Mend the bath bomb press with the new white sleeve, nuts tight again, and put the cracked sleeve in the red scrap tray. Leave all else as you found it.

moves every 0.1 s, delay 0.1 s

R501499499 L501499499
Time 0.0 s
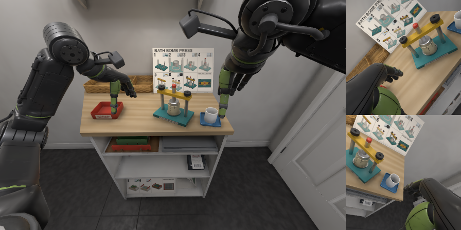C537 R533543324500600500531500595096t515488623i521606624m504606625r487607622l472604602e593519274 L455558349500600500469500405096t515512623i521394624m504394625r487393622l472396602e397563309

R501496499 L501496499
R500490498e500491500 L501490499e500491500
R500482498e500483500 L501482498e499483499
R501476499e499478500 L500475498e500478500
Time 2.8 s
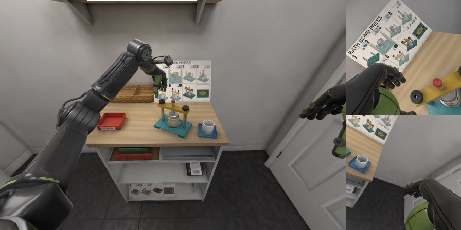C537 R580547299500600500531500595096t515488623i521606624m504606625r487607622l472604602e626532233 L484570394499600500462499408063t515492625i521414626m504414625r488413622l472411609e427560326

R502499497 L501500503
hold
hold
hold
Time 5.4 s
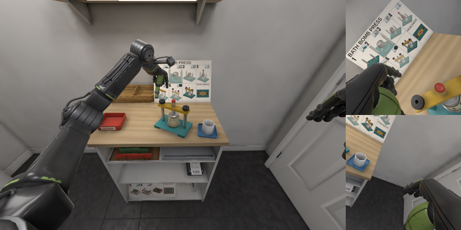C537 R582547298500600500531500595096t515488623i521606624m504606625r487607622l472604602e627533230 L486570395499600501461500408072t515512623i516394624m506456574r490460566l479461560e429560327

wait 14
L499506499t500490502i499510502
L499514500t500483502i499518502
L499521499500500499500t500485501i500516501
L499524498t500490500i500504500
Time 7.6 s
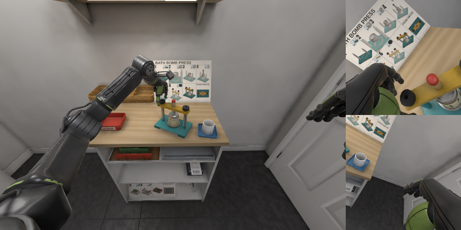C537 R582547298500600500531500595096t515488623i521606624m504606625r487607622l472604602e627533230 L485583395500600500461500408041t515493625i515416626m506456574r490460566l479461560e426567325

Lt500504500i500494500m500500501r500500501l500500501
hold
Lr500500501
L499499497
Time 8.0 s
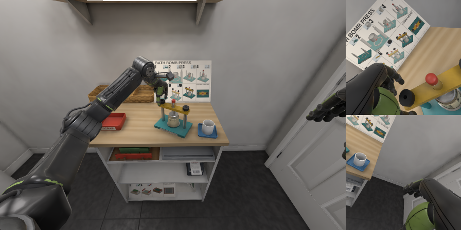C537 R582547298500600500531500595096t515488623i521606624m504606625r487607622l472604602e627533230 L485583395500600500461500408041t515491625i515415626m506456574r490460566l478461560e426568325

L496498487
L492497477
L484498480499500500500
L480499488
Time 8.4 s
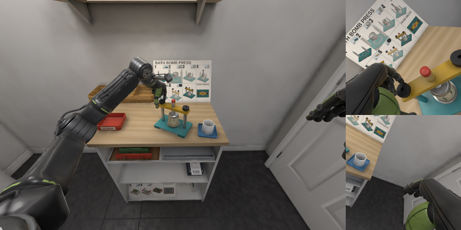C537 R582547298500600500531500595096t515488623i521606624m504606625r487607622l472604602e627533230 L483583389500600501461501408045t515493625i515409625m506456574r490460566l478461560e422569323

L481499485
L489499477i499513501
L504498475i501519502
L518498479i505520502
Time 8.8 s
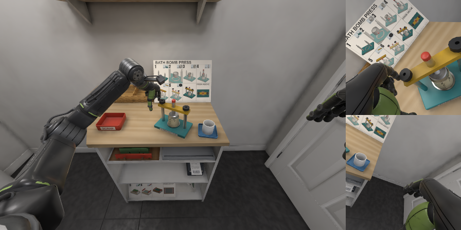C537 R582547297500600500531500595096t515488623i521606624m504606625r487607622l472604602e628533229 L477583383500600500463500407047t515493625i511406624m506456574r490460566l478461560e415570319

L529499491i504513501
L525499507i501500500
L513500518i500494500
L500500522i500493500
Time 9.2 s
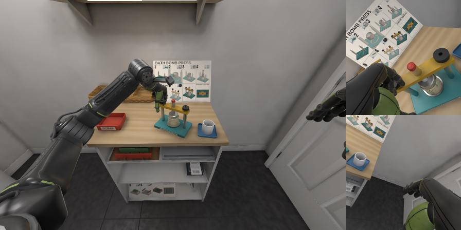C537 R582547298500600500531500595096t515488623i521606624m504606625r487607622l472604602e627533230 L486583382500600500461499408040t515493625i516420625m506456574r490460566l478461560e419571322

R497498499 L487499518i500495500
L477498510501500500500
L474498498i497498500
L478499486i497505500
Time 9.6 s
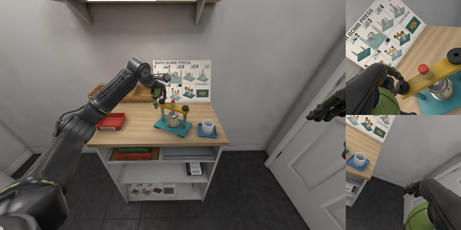C537 R582547298500600500531500595096t515488623i521606624m504606625r487607622l472604602e627533230 L481583389500600500460500408046t515493625i517406625m506456574r490460566l478461560e421570323

L490499478i498511501
L504499474i501517502
L520499479i504519502
L531499488i504517501
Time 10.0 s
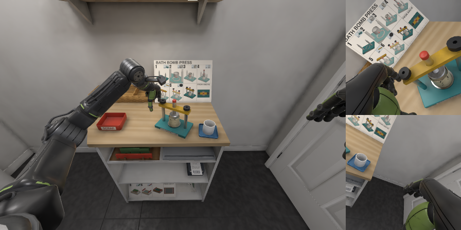C537 R582546297500600500531500595096t515488623i521606624m504606625r487607622l472604602e628533229 L478582382500600501464501407045t515493625i512409625m506456574r490460566l478461560e416571319

L531501504i503506500
L514500518i501498501
L496500521i500493501
L483498517i500493500
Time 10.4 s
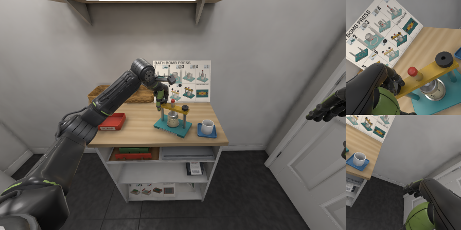C537 R582547298500600500531500595096t515488623i521606624m504606625r487607622l472604602e626533230 L486583385499600500461499408040t515493625i515419626m506456574r490460566l478461560e421571323

L476498506
L473499496i498499499
L480499484i497506500
L491499475i498512501e482501492
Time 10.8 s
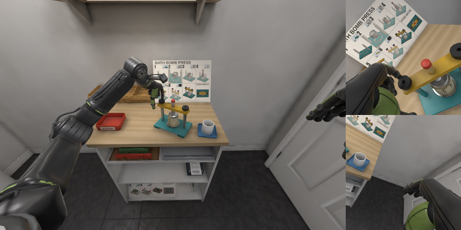C537 R582547298500600500531500595096t515488623i521606624m504606625r487607622l472604602e627533229 L478583387500600500461500408048t515493625i515402624m506456574r490460566l478461560e419570321

L507499475i501516502
L521498480i504518502
L530499493
L525499509i503503500
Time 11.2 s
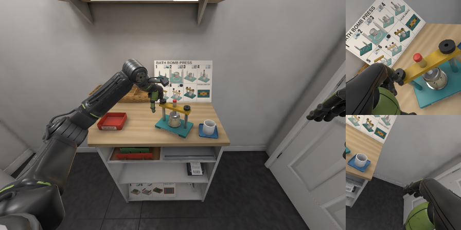C537 R582546298500600500531500595096t515488623i521606624m504606625r487607622l472604602e628533230 L482582380500600500462500408040t515493625i514418625m506456574r490460566l478461560e416571321

L510499519i501496500
L496499521i500494500
L483498514i499494500
L474498506i498495500
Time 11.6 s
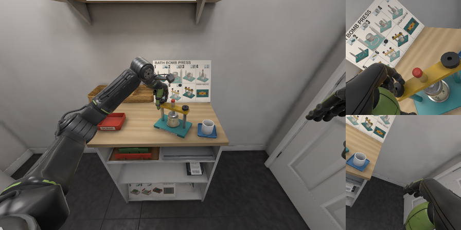C537 R582547298500600500531500595096t515488623i521606624m504606625r487607622l472604602e627533230 L485582388500600499460499408042t515493625i517416625m506456574r490460566l478461560e422569323

L473499494i497500500
L480499482i497506501
L494499475i499511501
L509499475i502514502
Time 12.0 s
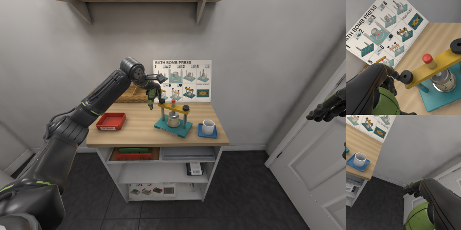C537 R582547298500600500531500595096t515488623i521606624m504606625r487607622l472604602e627533229 L477582385500600500462500408048t515493625i511404624m506456574r490460566l478461560e416570320

L523500484i504513501
L531501496i504508501
L523500511i502501500
L509500520i501498500
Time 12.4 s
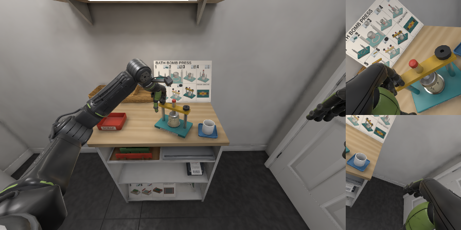C537 R582547298500600500531500595096t515488623i521606624m504606625r487607622l472604602e627533231 L485582382500600500461500408040t515493625i515420626m506456574r490460566l478461560e419571322

L493499520i500495500
L482498514i499493500
L475498503i498494500
L475498491i497499499
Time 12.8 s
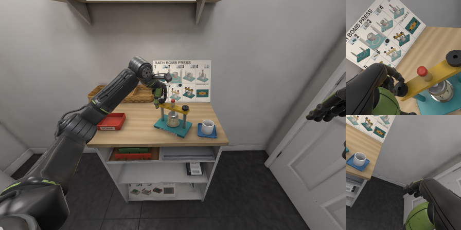C537 R582547298500600500531500595096t515488623i521606624m504606625r487607622l472604602e627533230 L483582389500600500460500408044t515493625i517410626m506456574r490460566l478461560e422570323

L483499480i497506500
L495499474i499512501
L511498476i502516502
L525497482i504517502e508498504
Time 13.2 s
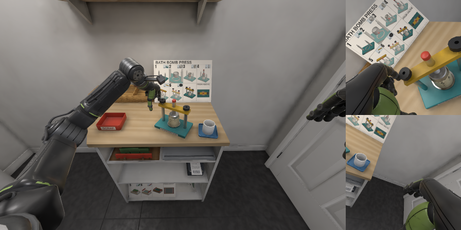C537 R582546297500600500531500595096t515488623i521606624m504606625r487607622l472604602e628533229 L477582382500600500463500407047t515493625i511406624m506456574r490460566l478461560e416571319

L531498496i504510501
L523499512
L507499520i501496500
L492498519i500494500
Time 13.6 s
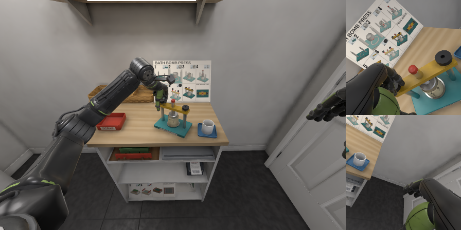C537 R582547298500600500531500595096t515488623i521606624m504606625r487607622l472604602e626533230 L486582384499600500461500408040t515493625i516420626m506456574r490460566l478461560e420570323

L480498511i499494500
L473498502i498496500
L474499489
L482499478i497508501
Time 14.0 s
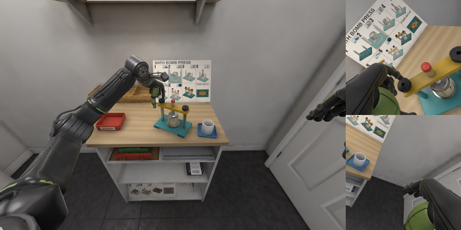C537 R582547298500600500531500595096t515488623i521606624m504606625r487607622l472604602e627533230 L479582388500600500461500408048t515493625i516404625m506456574r490460566l478461560e419569322

L498499474i499514501
L514498476i503516502
L525500487i504512501
L528501501i503504500
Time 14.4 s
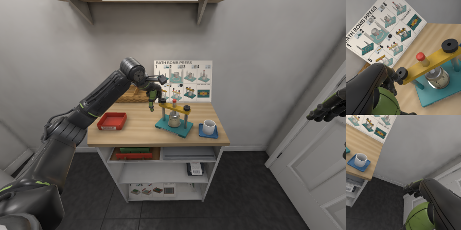C537 R582546298500600500531500595096t515488623i521606624m504606625r487607622l472604602e628533230 L481581380500600500461501408042t515493625i514416625m506456574r490460566l478461560e416570320

L517500514i501498500
L504499521i500495500
L489498518
L478499512i498494500
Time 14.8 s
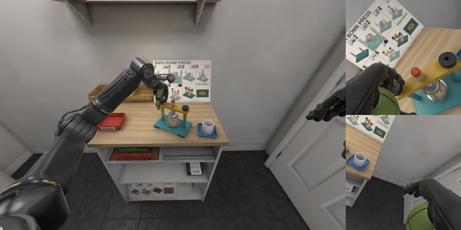C537 R582547298500600500531500595096t515488623i521606624m504606625r487607622l472604602e627533230 L486582386500600499460499408041t515493625i517418626m506456574r490460566l478461560e422570323

L473499500i497497500
L474500488i497504500
L487500477i499509501
L502499473i501512501
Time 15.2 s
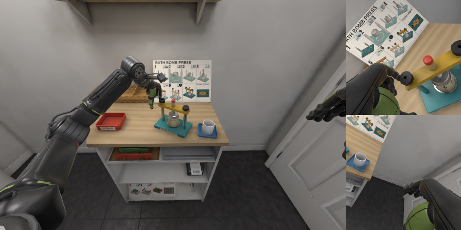C537 R582547298500600500531500595096t515488623i521606624m504606625r487607622l472604602e627533229 L477582386500600500461500408046t515493625i513407625m506456574r490460566l478461560e417570321

L517499480i503508501
L525500493i503504500
L523500506i501499500
L514499516
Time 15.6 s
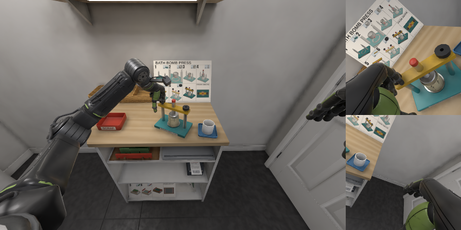C537 R582547298500600500531500595096t515488623i521606624m504606625r487607622l472604602e627533231 L484582381500600500461500408041t515493625i515417626m506456574r490460566l478461560e417571322

L500498520i500497500
L491497521i500498500
L492498523i499499500e507491504
L500500524
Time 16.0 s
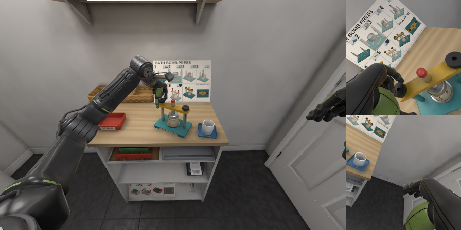C537 R582547298500600500531500595096t515488623i521606624m504606625r487607622l472604602e627533230 L484582390500600499461499408043t515493625i515413625m506456574r490460566l478461560e423569324

L503500515
L502499505
L500498499
hold
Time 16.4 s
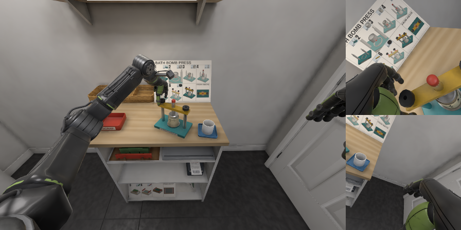C537 R582547298500600500531500595096t515488623i521606624m504606625r487607622l472604602e627533230 L485582395500600500461499408043t515493625i515413626m506456574r490460566l478461560e427567325

Lt499496500i500505500
Lt499490500i500511500
L499500498t500490500i500511500
Lt500491500i500512500
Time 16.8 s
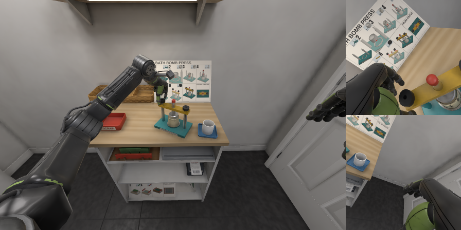C537 R582547298500600500531500595096t515488623i521606624m504606625r487607622l472604602e627533230 L485582395500600500461500408033t515487625i515421626m506456574r490460566l478461560e427567325

Lt500491500i500513500
Lt500491500i500506500
Lt500497500i500503500
Lt501496499i501508498m500500499r500500499l501500499
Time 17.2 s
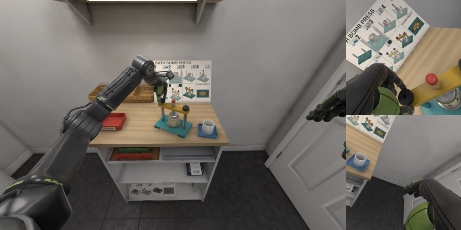C537 R582547298500600500531500595096t515488623i521606624m504606625r487607622l472604602e627533230 L485582395500600500461500408019t515478625i515431626m506457574r490460566l478461560e426567325

Lt501491497i502514496m500500497r500500497l501500497
Lt501487496i502516495
Li502514496m500500497r500500497l501500497
Lt501485497i502514496m500500497r500500497l501499497
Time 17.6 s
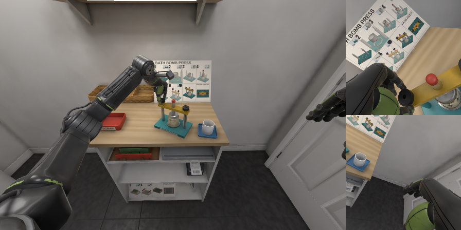C537 R582547298500600500531500595096t515488623i521606624m504606625r487607622l472604602e627533230 L485582395500600500461500408017t515478624i515434625m506456572r490460564l479461557e426567325

Lt501490499i501510498m500500497r500500497
L500499499500497500500t500494499i500506499m500500497r500500497l500500498
L500499499500480500500m500500497r500499497l500500498
L500498498500461500500m500500497
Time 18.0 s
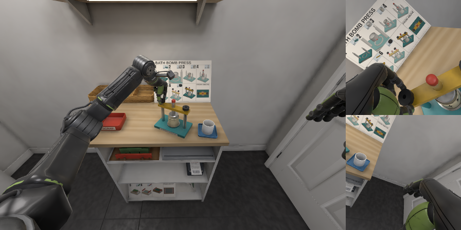C537 R582547298500600500531500595096t515488623i521606624m504606625r487607622l472604602e627533230 L485582395500600500466500406018t515478624i515433625m506456568r490460560l479460554e427567325

L500498498500452500500i501508498m500499498l500499499
L500497499500454501500t501492499i502510498m500499498r499499499l500499499
L500488498500471501500t501491498i502512497m500499498l500499499
L496480497t501489498i502513497r500499498l500499499
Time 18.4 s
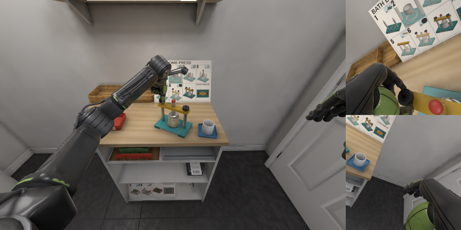C537 R582547298500600500531500595096t515488623i521606624m504606625r487607622l472604602e627533230 L485582395500600500529500404018t515477624i515433626m506455565r490459558l479459553e436566327

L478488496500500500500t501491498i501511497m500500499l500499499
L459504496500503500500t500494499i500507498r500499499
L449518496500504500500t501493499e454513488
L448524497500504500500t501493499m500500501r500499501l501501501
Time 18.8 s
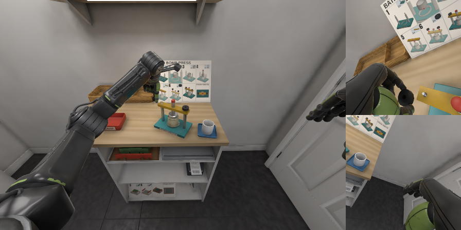C537 R582547298500600500531500595096t515488623i521606624m504606625r487607622l472604602e627533230 L474579394500600500530500405018t515478624i515434625m506455563r490458556l478458551e431565327

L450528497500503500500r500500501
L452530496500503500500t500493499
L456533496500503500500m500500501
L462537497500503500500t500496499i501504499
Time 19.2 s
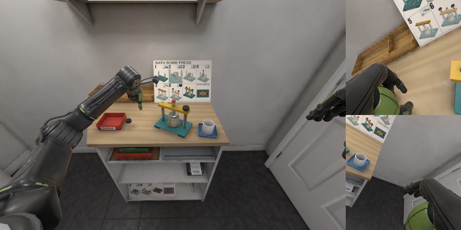C537 R582547298500600500531500595096t515488623i521606624m504606625r487607622l472604602e627533230 L453592392499600500525500403009t515472623i516440624m506455564r490458557l479459552e412572318

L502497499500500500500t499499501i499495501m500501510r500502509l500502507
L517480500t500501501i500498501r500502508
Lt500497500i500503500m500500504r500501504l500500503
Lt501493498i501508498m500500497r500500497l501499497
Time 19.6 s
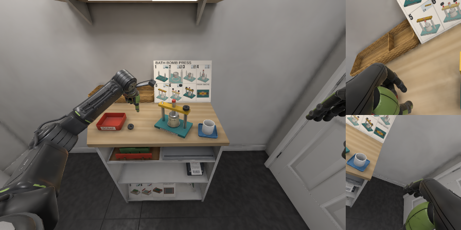C537 R582547298500600500531500595096t515488623i521606624m504606625r487607622l472604602e627533230 L451594392500600500524500403009t515471624i516438625m506457573r490460565l479461559e408573316

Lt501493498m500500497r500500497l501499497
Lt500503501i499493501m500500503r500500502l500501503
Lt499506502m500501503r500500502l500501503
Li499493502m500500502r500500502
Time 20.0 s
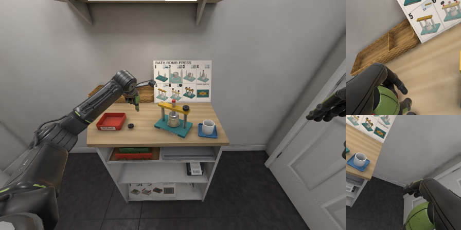C537 R582547298500600500531500595096t515488623i521606624m504606625r487607622l472604602e627533230 L451594392500600500524500403004t516468623i516440624m506457572r490460564l479461558e408573316

Lm500500502r500500502l500500501
L502496499t500509500i500490500
L505487498500501500500t500521500i500479500
L511480497500503500500t500520500i499480500
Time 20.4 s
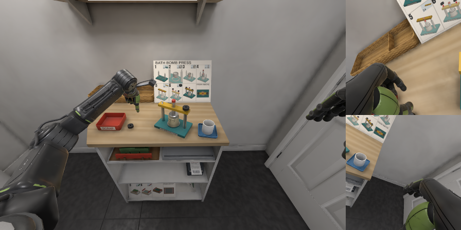C537 R582547298500600500531500595096t515488623i521606624m504606625r487607622l472604602e627533230 L452593392499600500524500403017t515476624i515430625m506457575r490460566l479461559e409573316

L521479494500507500500i500488500
L531481491500511500500i500496500
L541480489500513500500
L549480488500514500500e524490513
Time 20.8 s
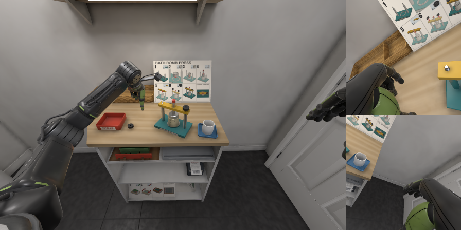C537 R582547298500600500531500595096t515488623i521606624m504606625r487607622l472604602e627533230 L462585390499600500512500401042t515493624i515414625m506457575r490460566l479461560e413571319

L553480488500514500500
L553480488500514500500
L552480488500514499500
L551479489500514499500
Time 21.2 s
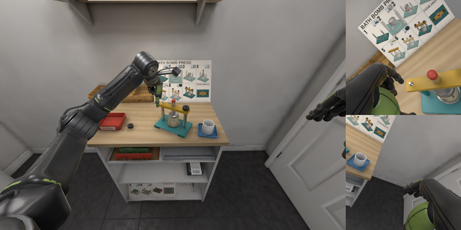C537 R582547298500600500531500595096t515488623i521606624m504606625r487607622l472604602e627533230 L485576385499600500491500400043t515493624i515414625m506457575r490460566l479461560e425567325

L551479489500514500500
L550481489501514500500
L542486491501513499500
L532492493500511499500
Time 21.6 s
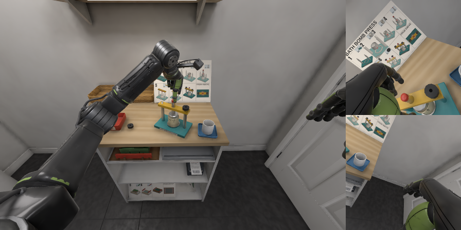C537 R582547298500600500531500595096t515488623i521606624m504606625r487607622l472604602e627533230 L507568381499600500470500404043t515493624i515414625m506457575r490460566l479461560e440561328

L521502495500508500500
L512508496
L505507498500501499500
hold
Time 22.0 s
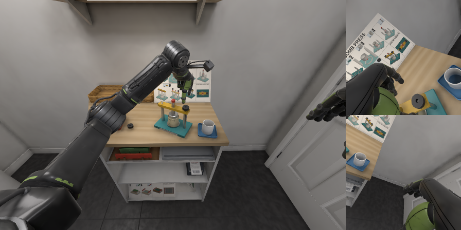C537 R582547298500600500531500595096t515488623i521606624m504606625r487607622l472604602e627533230 L515570379499600500462500408043t515493624i515414625m506457575r490460566l479461560e447561329

hold
L498499499
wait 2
L497499500
hold
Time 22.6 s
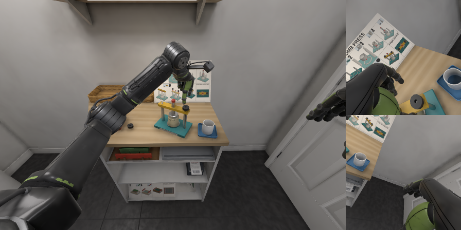C537 R582547298500600500531500595096t515488623i521606624m504606625r487607622l472604602e627533230 L515570379500600500461500408043t515493624i515414625m506457575r490460566l479461560e447562329

hold
hold
L500506499
L500514499
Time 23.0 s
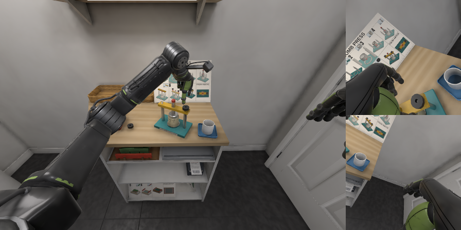C537 R582547298500600500531500595096t515488623i521606624m504606625r487607622l472604602e627533230 L515570379500600500462500408043t515493624i515414625m506457575r490460566l479461560e446562329

L500522500e495510499
L500525500
L499522500
L498516499
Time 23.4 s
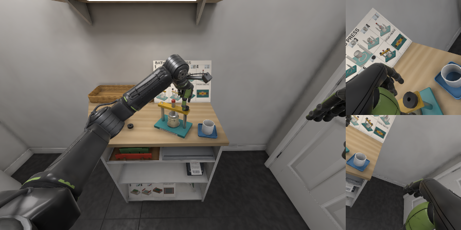C537 R582547298500600500531500595096t515488623i521606624m504606625r487607622l472604602e627533230 L516580379500600500462500408043t515493624i515414625m506457575r490460566l479461560e444566328

L499507499
L499502499500501500500
hold
hold
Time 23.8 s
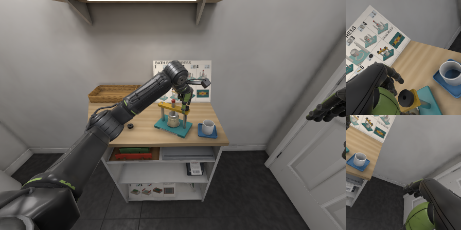C537 R582547298500600500531500595096t515488623i521606624m504606625r487607622l472604602e627533230 L515584379500600500461500408043t515493624i515414625m506457575r490460566l479461560e443569328

L494497487
L489496477
L482496480
L479497487
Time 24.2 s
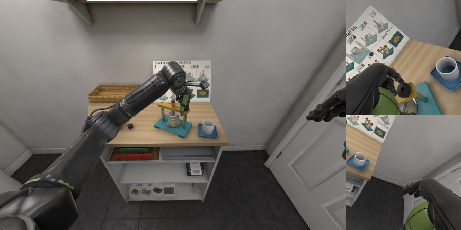C537 R582547298500600500531500595096t515488623i521606624m504606625r487607622l472604602e627533230 L513583373500600501461501408044t515493624i515410625m506457575r490460566l479461560e440570327

L482498485i500507500
L489499478i500513501
L504499475500500500500i502516502
L518499478i504515502
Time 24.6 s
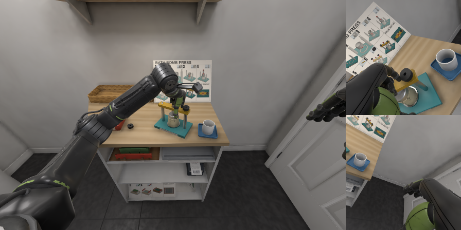C537 R582547297500600500531500595096t515488623i521606624m504606625r487607622l472604602e627533229 L507583367500600501462501407045t515493624i512409624m506457575r490460566l479461560e434572325

L527499492i504508501
L524499508i501498500
L512499518i499495500
L499499522i499494500
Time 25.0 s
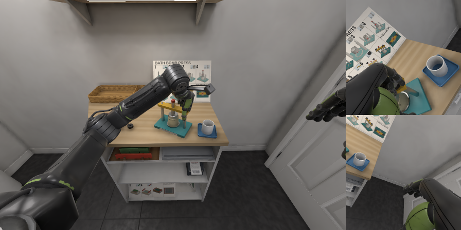C537 R582547298500600500531500595096t515488623i521606624m504606625r487607622l472604602e626533230 L516583367500600500461500408040t515493624i516418626m506457575r490460566l479461560e440572327

L486498517
L475499510i498495499
L472500499i497499499
L477500486i497506500e478503496
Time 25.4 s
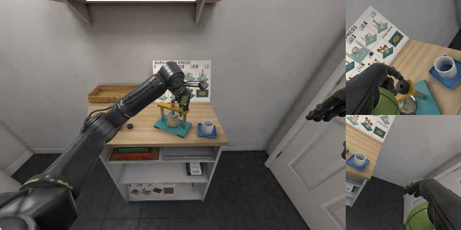C537 R582547298500600500531500595096t515488623i521606624m504606625r487607622l472604602e626533230 L510583373500600501461500408047t515493624i516405625m506457575r490460566l479461560e438571327

L491499476i499511501
L505498473i501514501
L519499481i503513501
L528500493i503508501
